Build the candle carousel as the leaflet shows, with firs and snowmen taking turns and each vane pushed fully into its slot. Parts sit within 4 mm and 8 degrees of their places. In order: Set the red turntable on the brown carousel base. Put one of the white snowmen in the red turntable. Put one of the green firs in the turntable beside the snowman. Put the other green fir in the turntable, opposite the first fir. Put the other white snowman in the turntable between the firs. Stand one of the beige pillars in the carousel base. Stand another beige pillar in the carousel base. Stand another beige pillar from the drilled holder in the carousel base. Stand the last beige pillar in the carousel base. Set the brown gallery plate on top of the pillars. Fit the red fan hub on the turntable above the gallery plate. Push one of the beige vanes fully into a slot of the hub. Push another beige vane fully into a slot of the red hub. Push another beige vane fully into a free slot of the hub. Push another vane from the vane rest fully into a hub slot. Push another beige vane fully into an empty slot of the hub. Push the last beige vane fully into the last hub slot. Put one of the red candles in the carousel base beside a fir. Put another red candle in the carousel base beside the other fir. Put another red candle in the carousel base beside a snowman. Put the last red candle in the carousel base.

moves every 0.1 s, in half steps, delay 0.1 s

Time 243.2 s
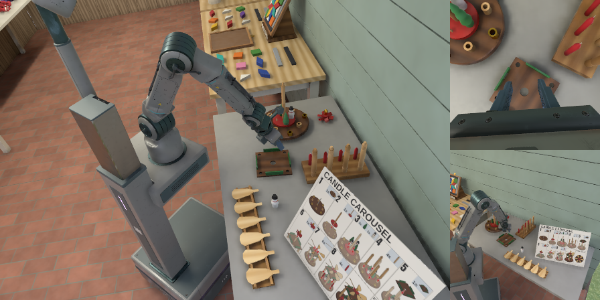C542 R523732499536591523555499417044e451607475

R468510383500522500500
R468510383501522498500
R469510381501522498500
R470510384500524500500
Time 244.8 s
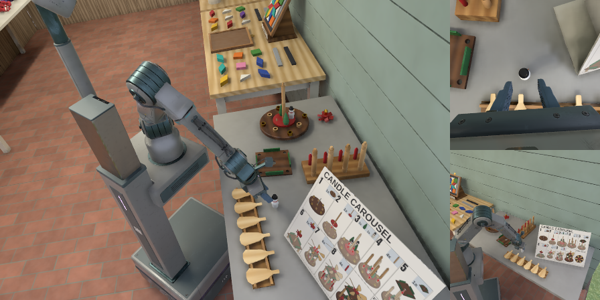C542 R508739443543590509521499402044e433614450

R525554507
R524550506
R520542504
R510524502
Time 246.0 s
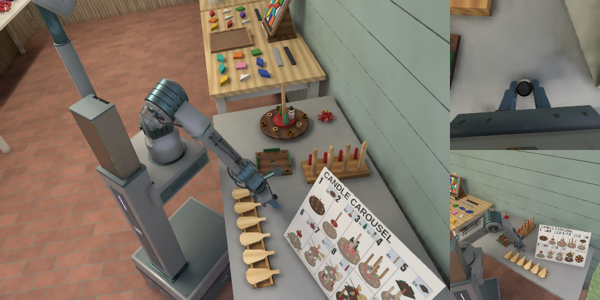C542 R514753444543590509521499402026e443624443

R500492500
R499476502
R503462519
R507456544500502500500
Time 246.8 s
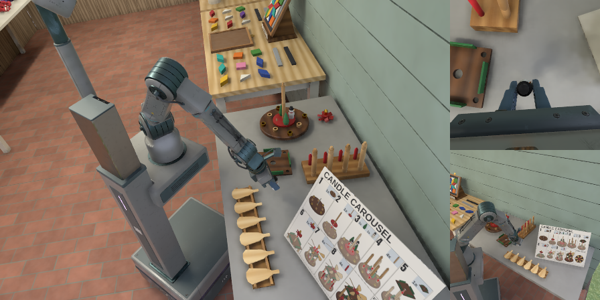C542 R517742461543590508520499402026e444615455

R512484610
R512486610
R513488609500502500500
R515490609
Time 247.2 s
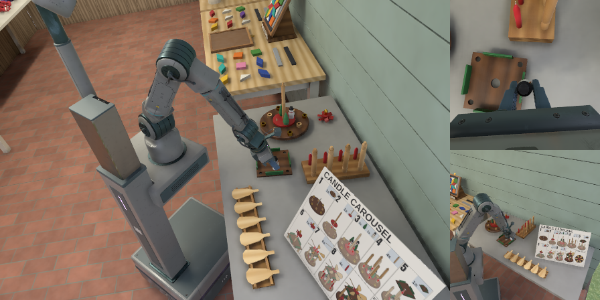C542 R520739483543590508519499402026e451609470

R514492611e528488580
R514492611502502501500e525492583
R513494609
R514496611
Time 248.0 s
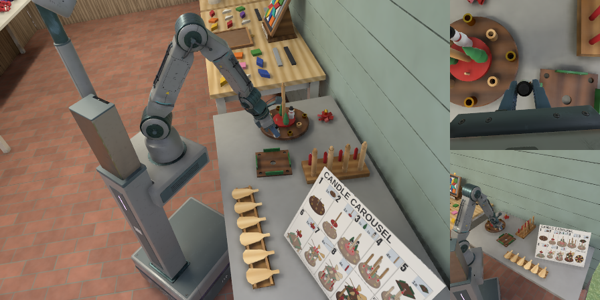C542 R526737528543590507516500401026e459606509

R509498583
R510500581
R510500581
R509498578498502499500e462526616
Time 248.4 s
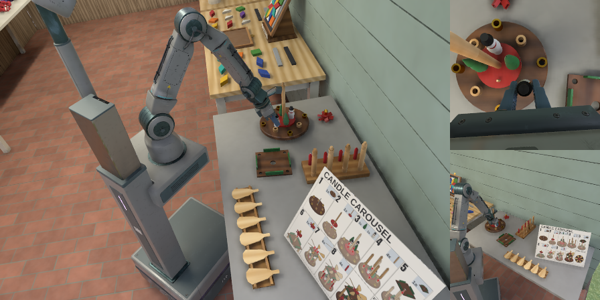C542 R528736546543590507516500401026e457609530

R506498566e463526599
R506498551e472522569
R503500528e485512533
R502500510e495504511
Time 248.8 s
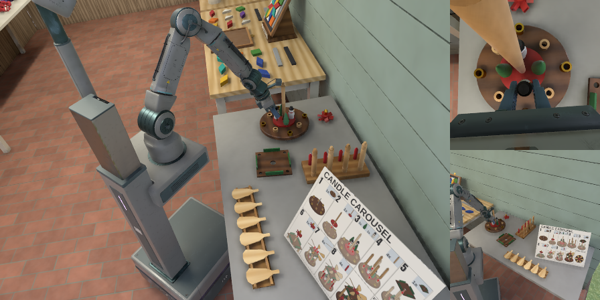C542 R530736558544590506515499401026e450614550

hold
hold
hold
hold
R498508499
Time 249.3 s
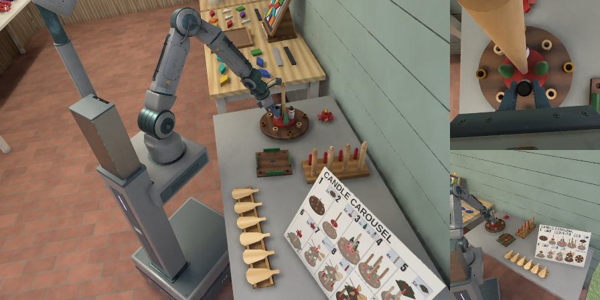C542 R530736559544590506515499401026e449614551

R497516501
R500520500
R500520500
R500518500
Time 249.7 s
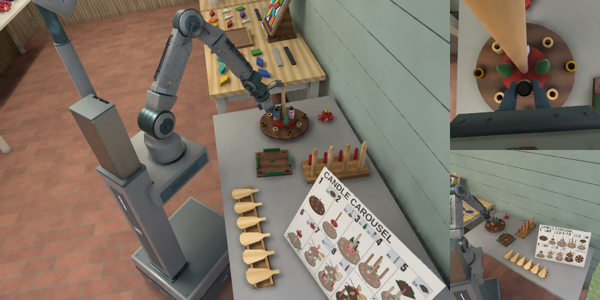C542 R530739559544590506515499401026e452615550

R500516500
hold
hold
R500502500
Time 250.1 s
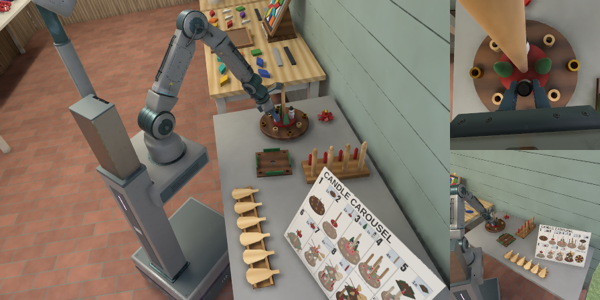C542 R530742559544590506515499401026e455616548

hold
R500502500502500501516
hold
hold
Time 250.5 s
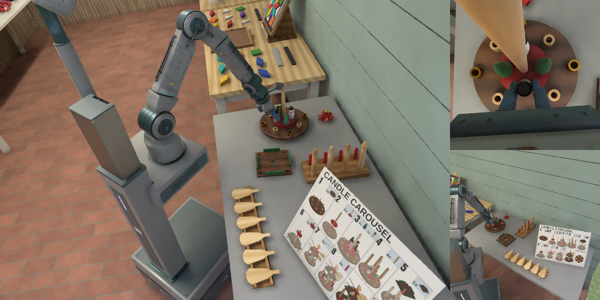C542 R530742559544590507515500401026e456615547

hold
hold
hold
hold
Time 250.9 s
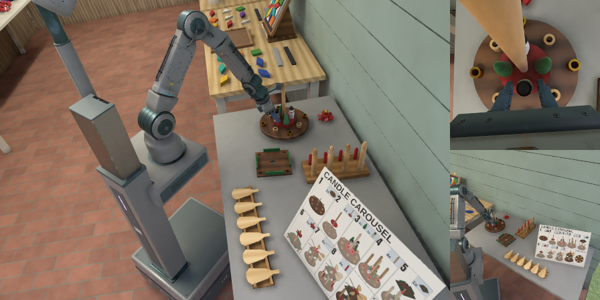C542 R530742559543590507515500401042e456615546

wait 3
R492482499
R483462495
R474442484e435470513
R478436466499498497500e439464490
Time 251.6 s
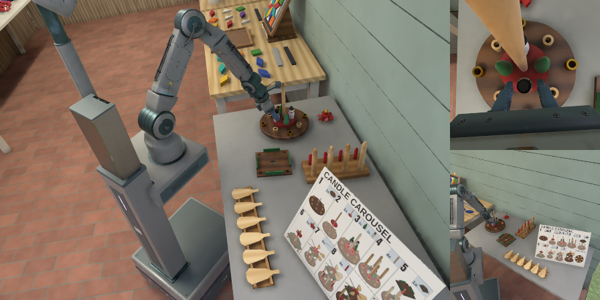C542 R528738558543590507515500401042e452613547

R490440439500496496500
R502450411501494494500
R515462397501494494500
R521474398500494496497e516476400
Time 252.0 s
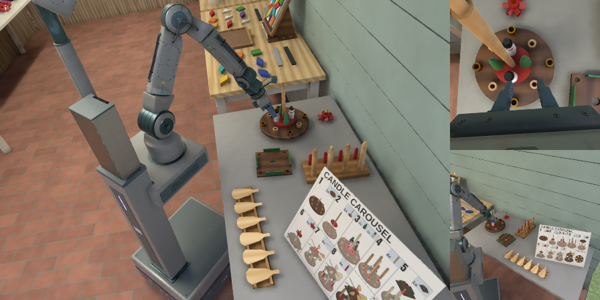C542 R525726547546589508518500402042e444605537

R526482396500494496500e519486412
R532486394502494495500e520494419
R534490388502496495500e521500428
R534492388501494494500e521504443
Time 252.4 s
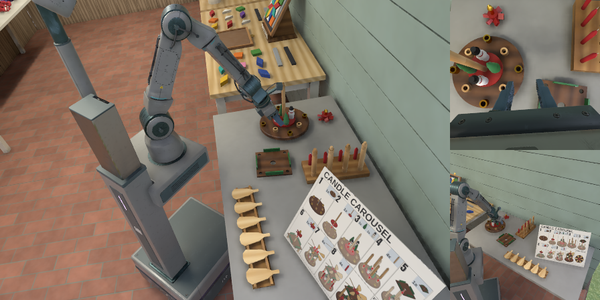C542 R530722525548587510522499402039e448601518

R536494389501494494500e523508453
R536494389500494496500e525512454
R537494387500496496500e527514453
R536492389500496496500
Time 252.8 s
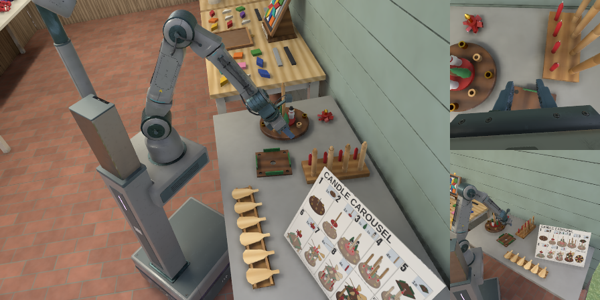C542 R537721502551585513526499403039e453603507

R535494391502496495500
R536496393502496495500
R529496410
R521496437499498497500
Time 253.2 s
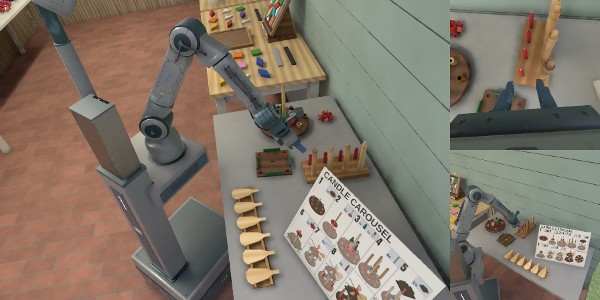C542 R545719479553583515529499404039e459607498

R510498467
hold
R501500498
hold
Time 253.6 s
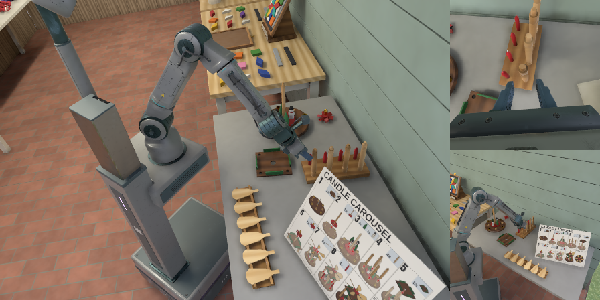C542 R547719470554583516530499404039e462609495

R502500501
R511514505
R522532510
R530548511
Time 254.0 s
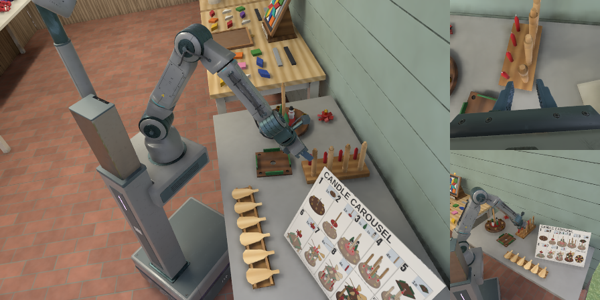C542 R548720471554583515529499404039e463609494

R533552510
R530548511
R526542509
R517524505
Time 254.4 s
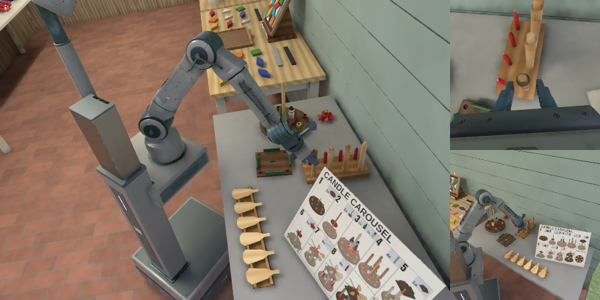C542 R554730473554583516529499404039e471616493

R505510502
R502500501
hold
R500500500500498500461
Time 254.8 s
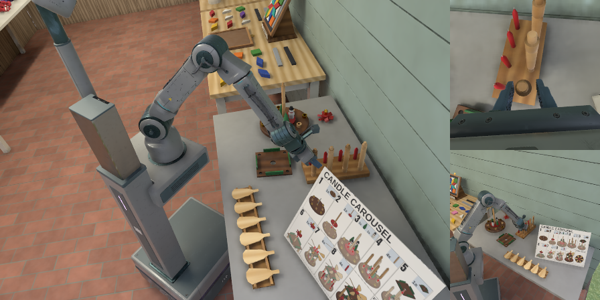C542 R557733474554583515529499404039e473619492

hold
hold
hold
hold
hold
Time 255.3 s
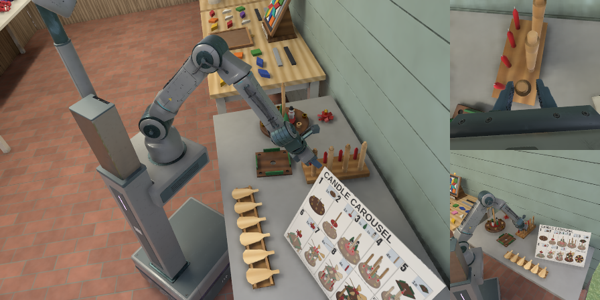C542 R557733474554583516530499405039e474619492

hold
hold
R500498500
R500488500
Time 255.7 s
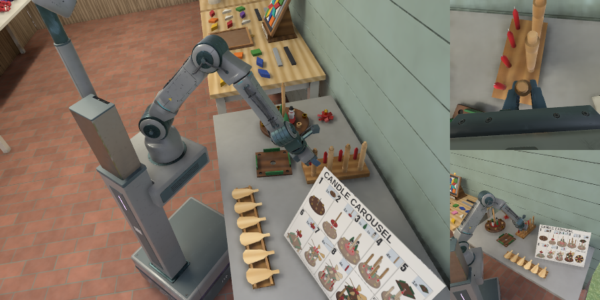C542 R557733474554583516530499405017e473619492

R500472500
R495462507
R487462514500496500500
R470470539500488500500
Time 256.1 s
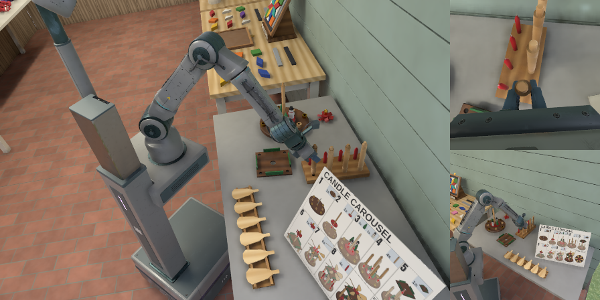C542 R556728475554583516530499405017e471616494

R452478569500480500500
R452486595500476500500
R461492608500472500500
R479496617502472501500
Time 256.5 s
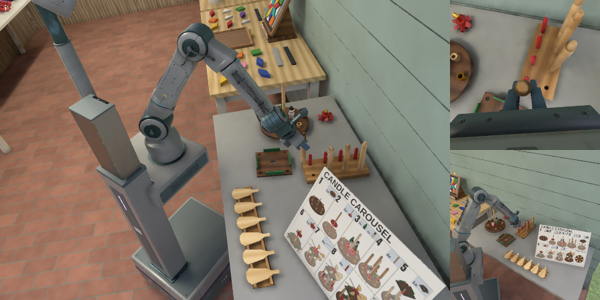C542 R548724489551583523543498410017e464610497

R493496619502472501500
R506496621500472500500
R513498619500474500500
R518500617500474500500
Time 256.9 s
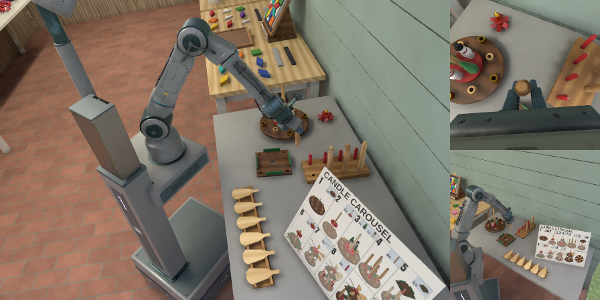C542 R547723514545583533561499420017e462608504

R523498617500474500500
R523498615500476500500
R523498611501476498500
R520498589501480498500
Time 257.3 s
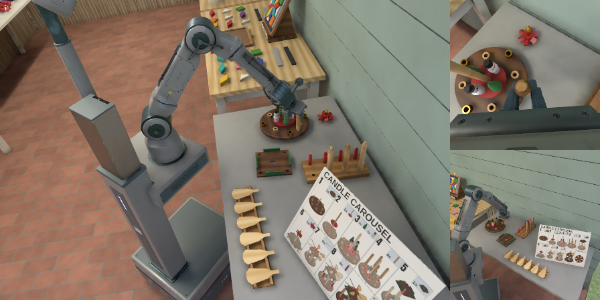C542 R552723538539583540574499432017e466611512

R516498564500486500500
R508498536502492501500
hold
R500500500
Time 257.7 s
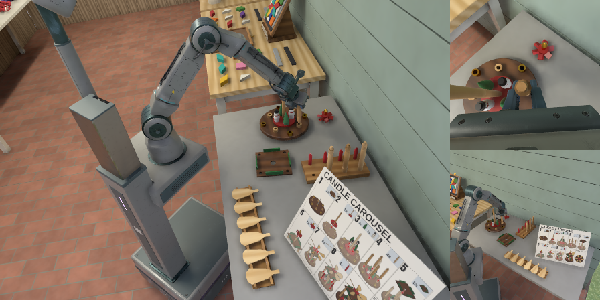C542 R554723550535583544580499439017e469614518

hold
hold
R500506500
R500516500
R500522500
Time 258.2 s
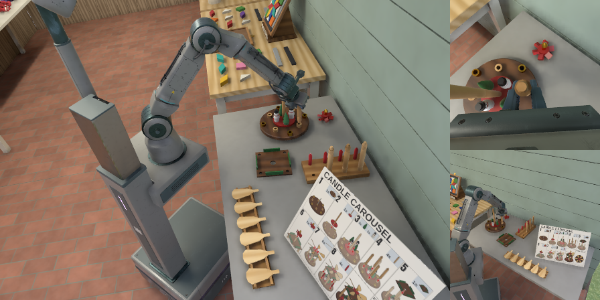C542 R554723550535582545580499439017e469615517

R500522500e510508507
R498518499e508508506
R500518500498500499500e508508501
R500512500
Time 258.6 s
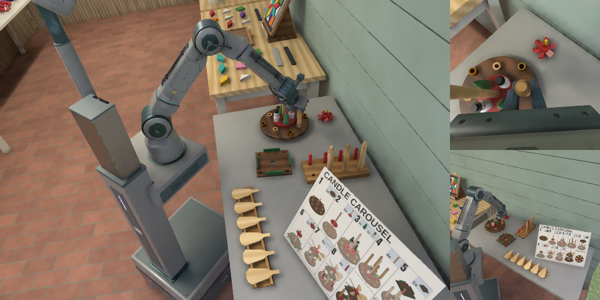C542 R554727550535582545580499439017e471617518

hold
hold
R500504500500500500521
hold
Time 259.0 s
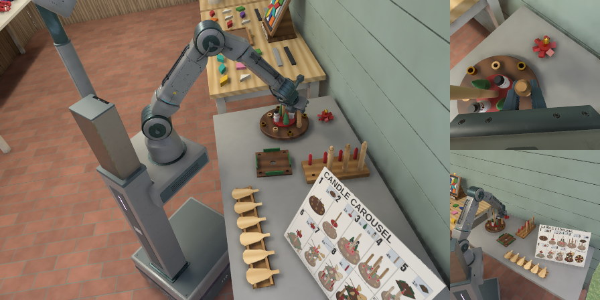C542 R554729550535582544580499439017e472617518

hold
hold
hold
hold
R492482488
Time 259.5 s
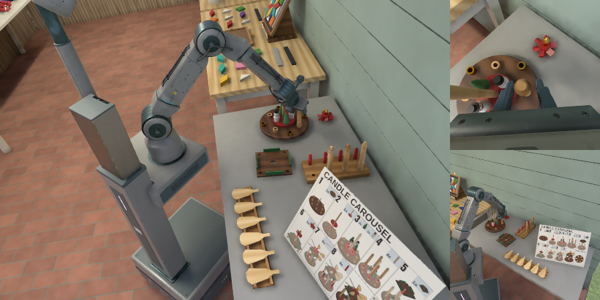C542 R554729550535582544580499439038e472617518

R485464474500502500500
R487454446497508503500
R495458421493514506500
R511470400491520509500
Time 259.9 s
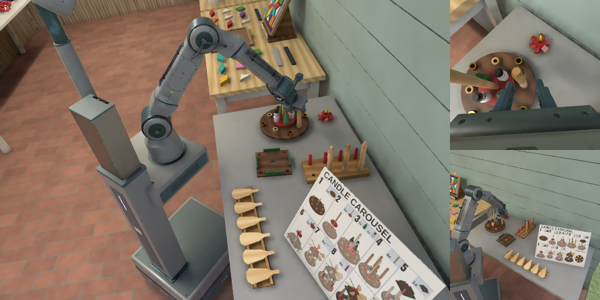C542 R552722542536583542577499437038e468613516

R526480387491524511500
R540488384489526510500
R547490388489526510500
R551490389490528513500
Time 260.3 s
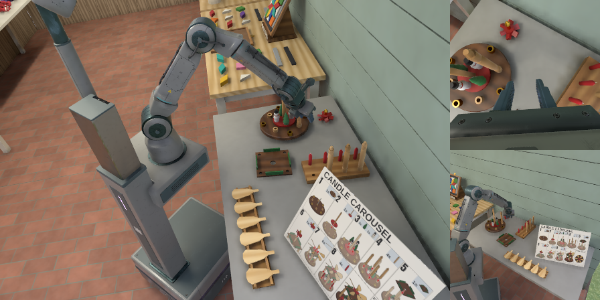C542 R558718520536588530566499424038e467612515

R556490389490528513500e544538504
R557490392490528513500
R558490394492526514500
R557492392492526514500
